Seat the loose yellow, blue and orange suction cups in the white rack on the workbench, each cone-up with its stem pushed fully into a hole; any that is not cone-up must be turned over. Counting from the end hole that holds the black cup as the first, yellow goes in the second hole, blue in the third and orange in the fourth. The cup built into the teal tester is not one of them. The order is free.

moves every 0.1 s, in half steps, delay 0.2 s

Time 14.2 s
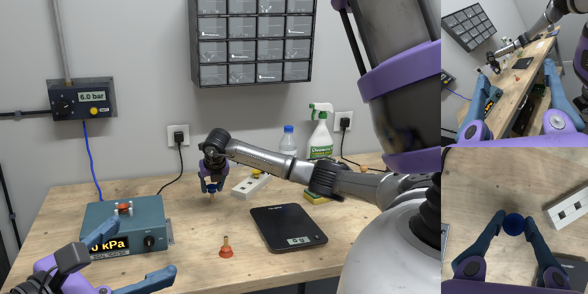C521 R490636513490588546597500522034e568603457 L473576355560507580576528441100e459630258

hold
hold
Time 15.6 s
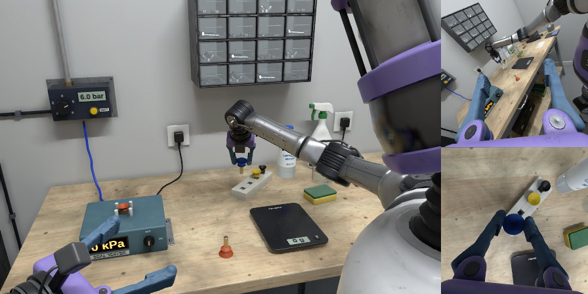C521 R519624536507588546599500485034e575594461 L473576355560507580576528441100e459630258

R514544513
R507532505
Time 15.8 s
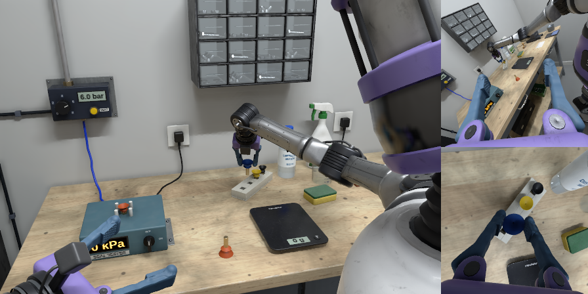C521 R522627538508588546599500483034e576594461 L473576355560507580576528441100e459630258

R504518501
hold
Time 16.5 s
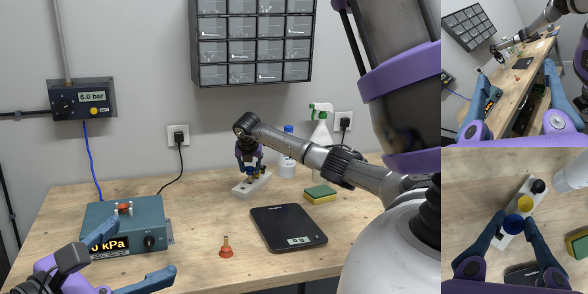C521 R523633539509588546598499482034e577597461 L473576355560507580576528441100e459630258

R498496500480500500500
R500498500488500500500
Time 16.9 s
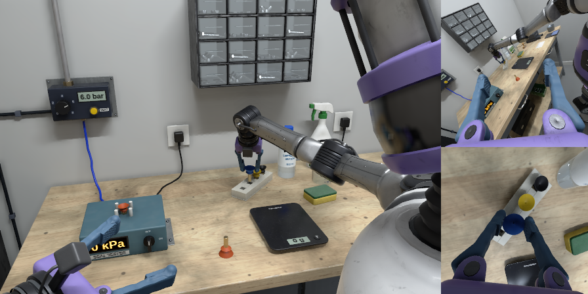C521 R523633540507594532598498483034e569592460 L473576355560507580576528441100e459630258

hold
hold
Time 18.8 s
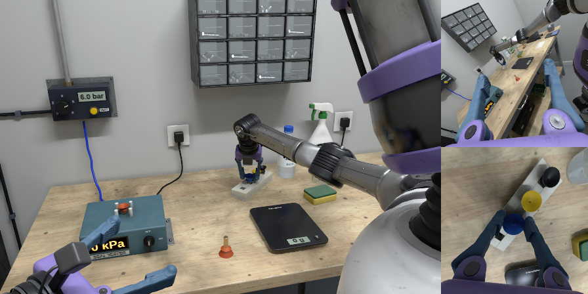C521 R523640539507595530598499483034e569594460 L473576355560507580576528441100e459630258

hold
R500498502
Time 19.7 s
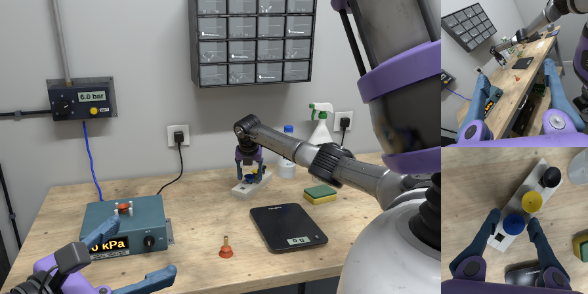C521 R523641539507595530598499483053e569594460 L473576355560507580576528441100e459630258

R502440490500500502500 L518536562484488501500
R502432476499500508500 L522544571482484501500
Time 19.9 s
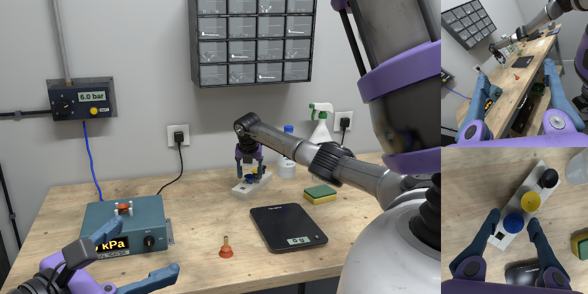C521 R523638539507595531598499483053e569594460 L474578358558510581577526442100e458630259

R506434456495502517500 L523550579480482500500
R509440435491502527500 L524552583477482502493
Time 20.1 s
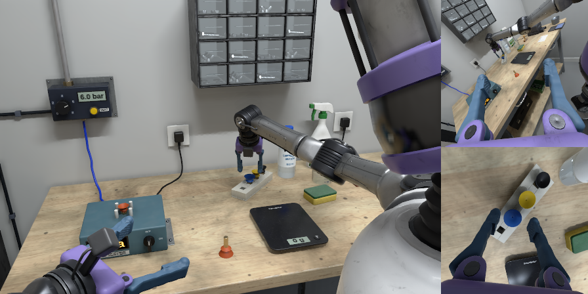C521 R523631538505595531599500483053e571592461 L476583366554515583580523444100e457629261

R510448422490500533500 L526552586475480502500e493494564
R509452416488500534504 L526552586475480502483
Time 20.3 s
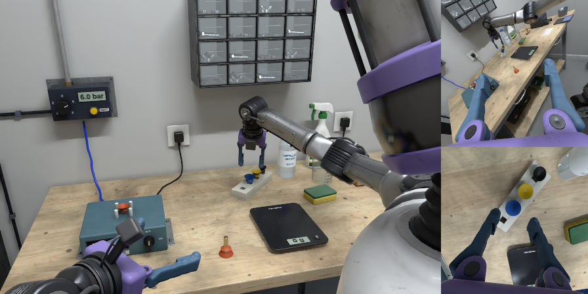C521 R524622530495596528598510482053e583593462 L480590377547524585584518448100e455628268

R509454414488502534500 L524552585477480502500
R509456416488502534506 L524554585478480500489
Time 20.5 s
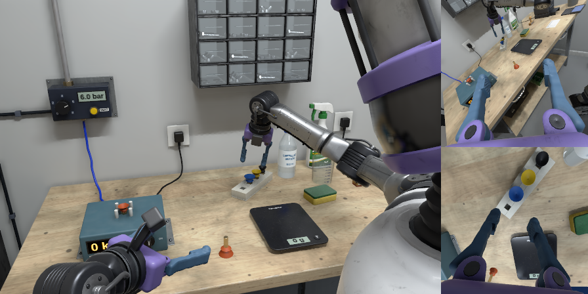C521 R525617521482595525596522482053e593595462 L483595386541532585587513453083e455627276

R511456417488500534500e586496485 L526554586478480500500
R510456419488500532503 L524552583477482502489
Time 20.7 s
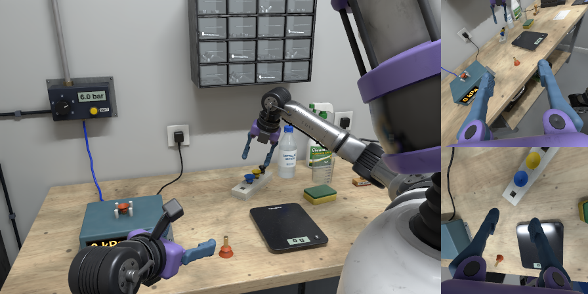C521 R526612511471593522592534480059e603595460 L485601396535539585590510458073e456627285

R509462428489500529500 L520544571479484502500
R504468440490500523500 L516536558484486501500
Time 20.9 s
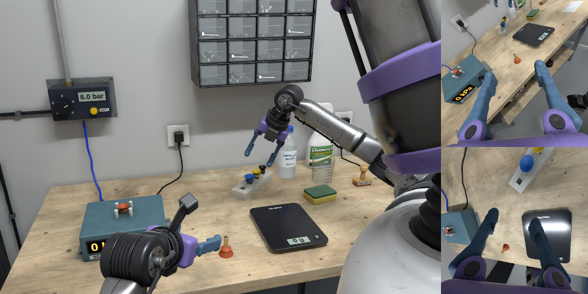C521 R527607502459589519587544478062e613594458 L488607405529547584593507464062e457626294

R501472445490500521500e546494482 L515534553486486502490
R503472448492500523500e522536481 L517540564482484501500
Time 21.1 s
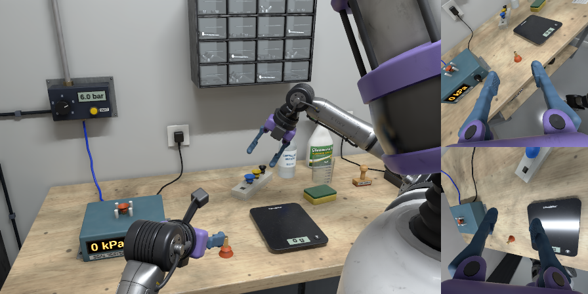C521 R528603496452586517583551477062e620590456 L490611412525552582595505468062e459625300

R507472446492500523500 L523548577478482500491
R508476455493500519503 L526552582477482502500
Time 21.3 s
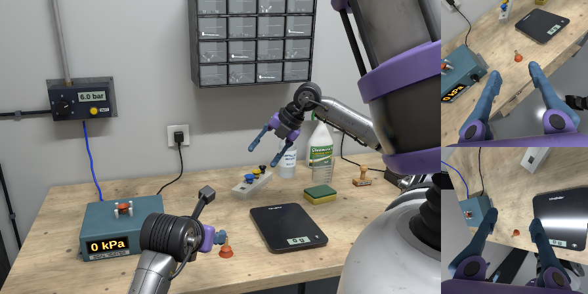C521 R528600490445582515578557475062e623593454 L492615418520557579596503473052e462623307

R504482466494500513500 L524552581477482502500
R501488480497500508500 L523548575480484500500e543462577
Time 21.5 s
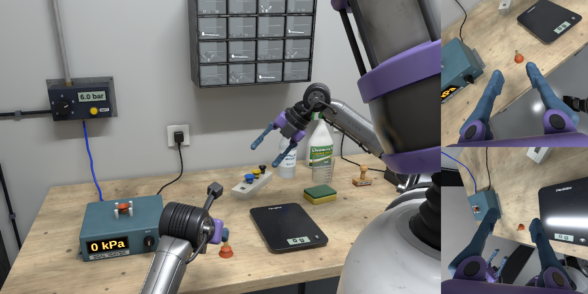C521 R529598485440579513574562474062e624597453 L494620425516563576597502478043e464622312

L521542567482486501500e529446566
L517534554486486502500e519442554
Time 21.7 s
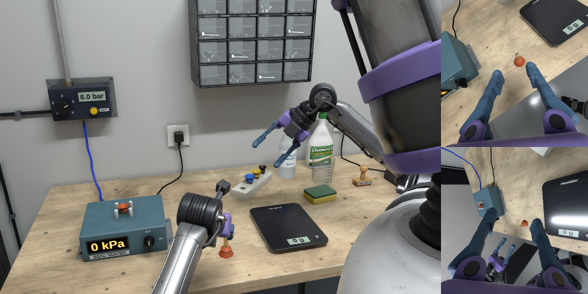C521 R529595482436576512571564473065e623603451 L498627436510570570599500485043e472617325

L511524543489490502500e519452542
L506514525494494501500e514472525
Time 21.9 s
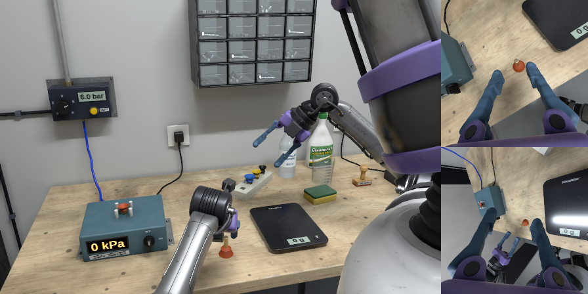C521 R529595482436576512571565473065e623603451 L499630441507574567599500489043e473613329

hold
hold
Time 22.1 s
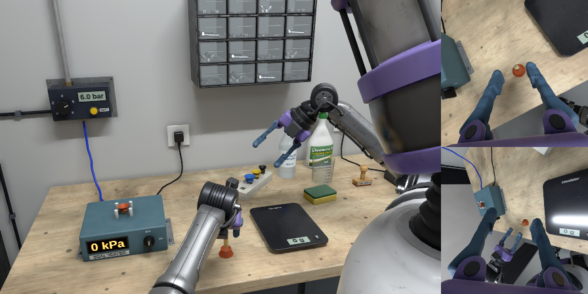C521 R529595482436576512571564473065e623603451 L500632445505576564600501492043e475608334

hold
L501514506500500500496e500494502
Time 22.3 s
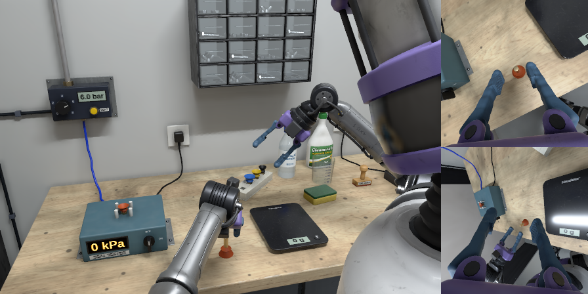C521 R529596482436576512572564473065e623603451 L501632446504577564600501493043e476606335

L502528513500500500491e501488506
L502534514e507494507
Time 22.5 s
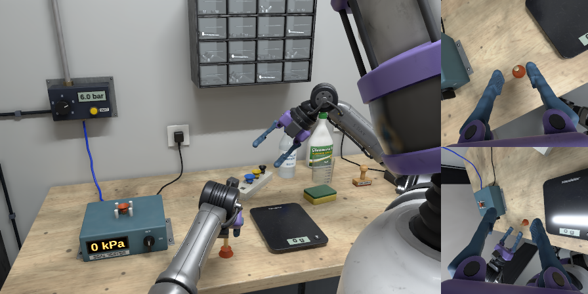C521 R529595482436576512572564473065e623603451 L501634446504577564600501493041e476606335

L502536514500500500495
L502532513
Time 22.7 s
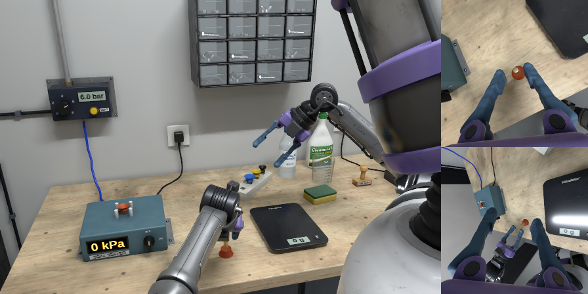C521 R529595482436576512572564473065e623603451 L501637448504577564600501493034e477605336

L503524509
L501512504
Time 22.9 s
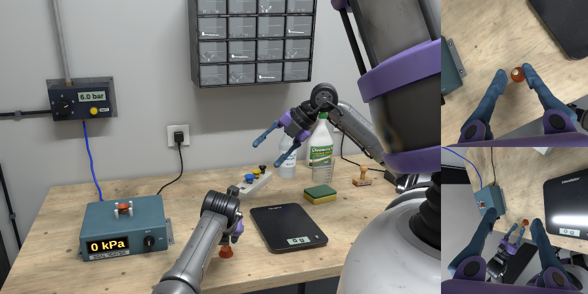C521 R529595482436576512572564473065e623603451 L501640449504577564600501493029e478605336

L500504502
L500500500
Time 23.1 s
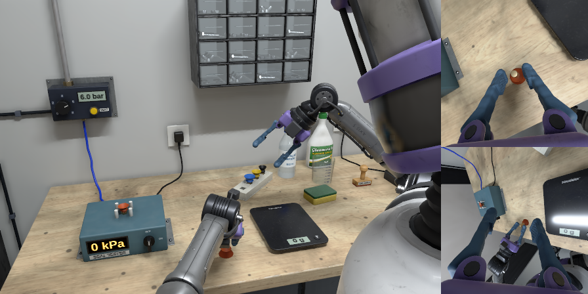C521 R529595482436576512572564473065e623603451 L501643450504577564600501493029e479606337

L500500500500500500477
hold
hold
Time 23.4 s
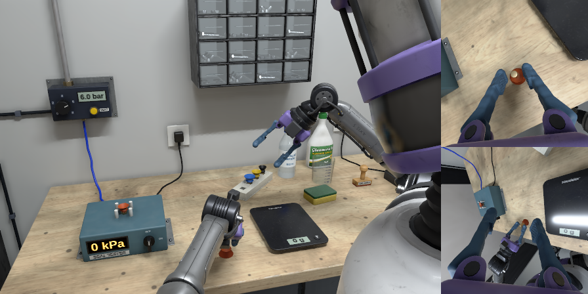C521 R529595482436576512572564473065e623603451 L501643450504577564600501493029e479606337

hold
hold
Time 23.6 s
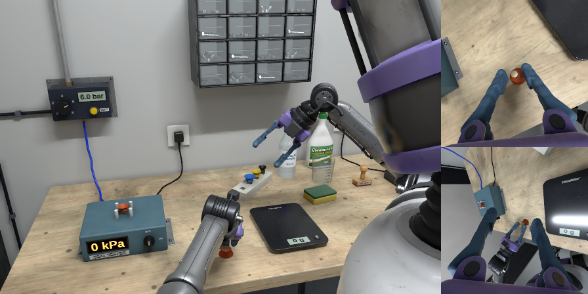C521 R529595482436576512572564473065e623603451 L501643450504577564600501493019e479606337

hold
R500500498 L500496500
R499496494500500502500 L500476500500500498500
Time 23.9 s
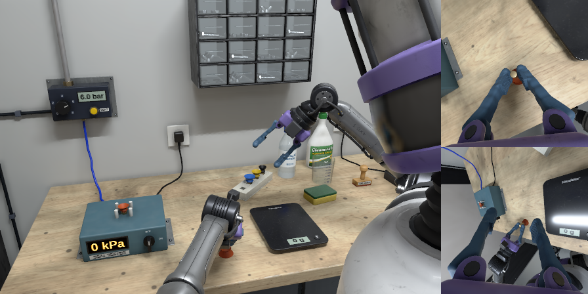C521 R529596482436576512572564473065e623603451 L501643450504577564600501493011e479606337

R495492491499500506500 L500456500501500494500
R492490486497500506500 L500450500504500487500
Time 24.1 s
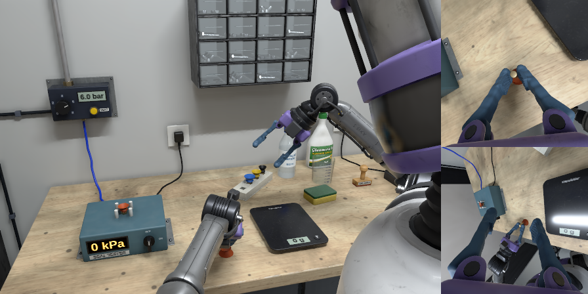C521 R529595482436576512571565473065e623603451 L501642450504577564600500493011e479606337

R493490484497500506500 L500452502508498477500
R493488483497500508500 L498458502511498470500
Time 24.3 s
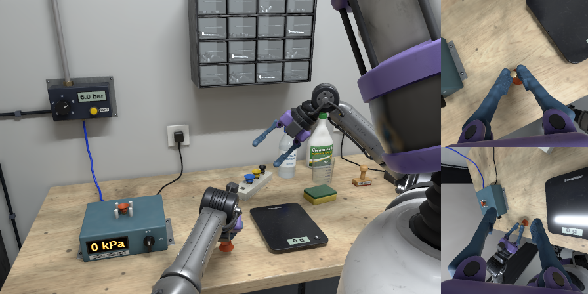C521 R528594480434574511570566472065e623604451 L501635450508575565600496493011e478604337

R491486482496500510500 L497462504512498466500
R489484480496500510500 L495464503512498464500
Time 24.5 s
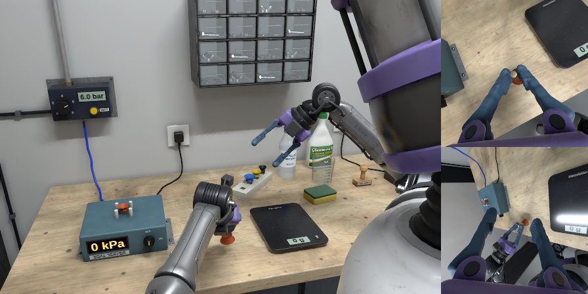C521 R528593478432572510568568471065e622605451 L501630450516571568599484494011e476605335

R490484478496500510500 L493466503512498464500
R488482476496500511500 L491464505514498466500
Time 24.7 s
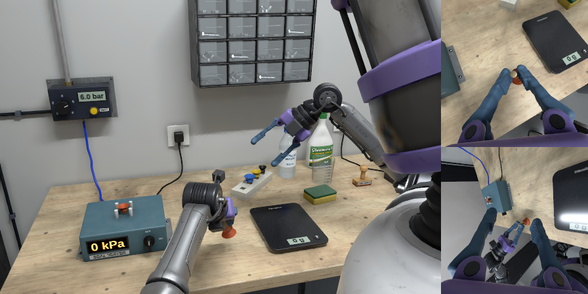C521 R527592476430571509566569471065e622605451 L501627450522567571597475493011e475606334

R488482476496500513500 L491464505514498466500
R486480473496500513500 L491464505512498464500
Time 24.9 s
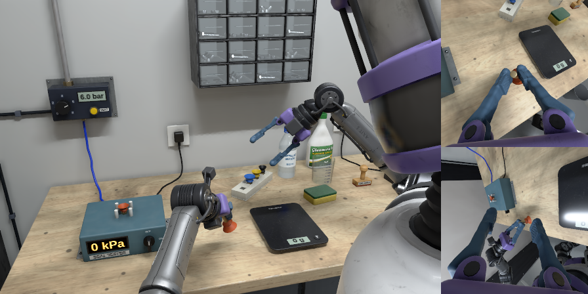C521 R525589473426567508562572469065e621607450 L500622451532558575591459492011e474609332

R487480471494500513500 L491464505512498464500
R485480471494500513500 L489464504514498466500
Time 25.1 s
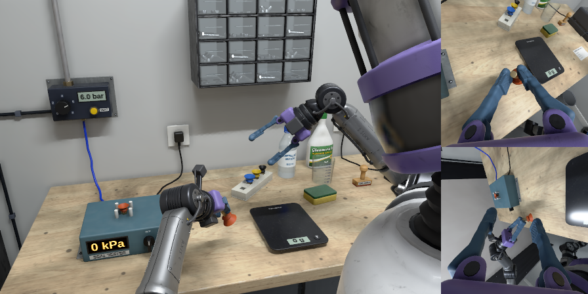C521 R524588471424564508559574468065e621608450 L499619451537552577586451491011e474610331

R485480471496500513500 L489464504514498466500
R483480471496498513500 L489464504512498466500e501508496
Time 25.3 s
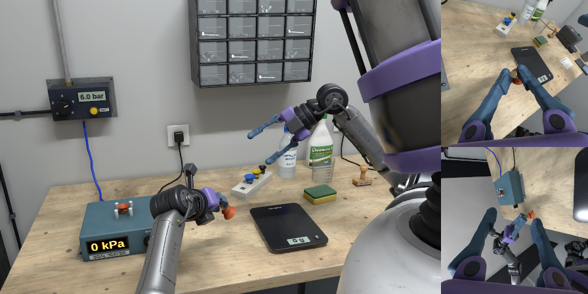C521 R522585467420560506555577466065e620610450 L497614452545540580577437488011e475613330

R481480472496498513500 L489466506512498466500e503508496
R478484476494500513500 L487466504512498466500e506510499
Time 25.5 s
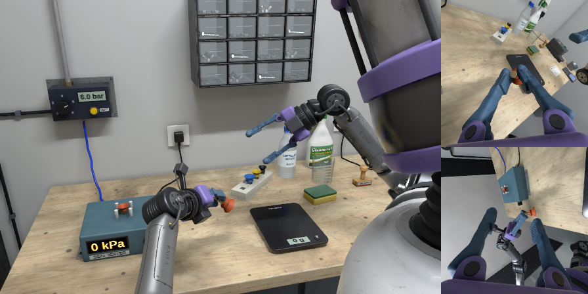C521 R521583465418557505552578465065e619611449 L497611452548532582570430486011e476614330

R476488477494500513500 L489464504512498464500e504508499
R473494481496500511500 L487462504514498466500e508508501
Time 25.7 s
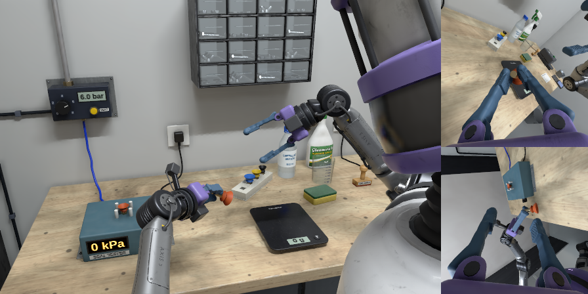C521 R518581461414552504547580463065e617612449 L495606453551520583558420483011e476615329

R472498487496500511500 L485464503514498466500e510510502
R475502492496500511500 L487466504512498464500e510508502
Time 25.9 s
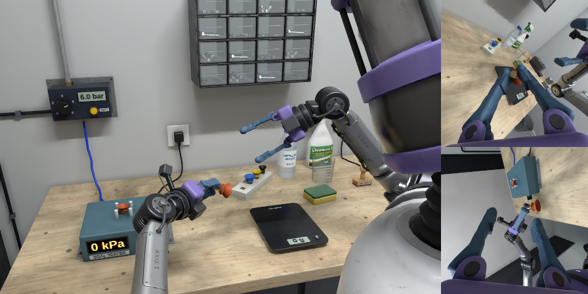C521 R515580459412548503543582462065e616613449 L493602453553508585547414479011e477616329

R476506496496500510500 L485464503512498464500e510506504
R478506498497500508500 L485464503512498466500e510504504
